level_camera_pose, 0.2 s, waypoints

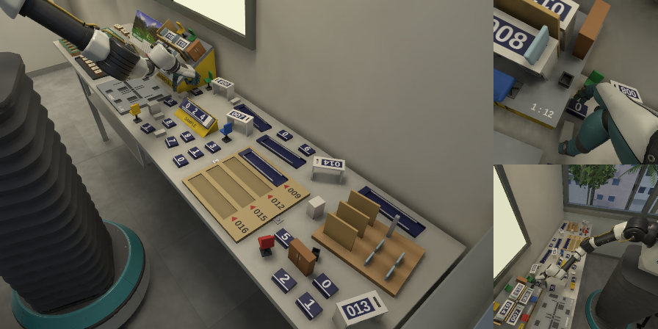R -283 705 1290, -14 97 19, 81 0 59, 84, tips 15 -2 124, 24 96 125, 6 96 125, -10 40 66, -21 39 60. Base. Camera 754, -1 68 74, 100 1 0
R429676573486597519581500559084t500500500i500500500m500500500r500500500l500500500 B500500500

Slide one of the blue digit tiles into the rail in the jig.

R429680573486597520581500559084r500500499
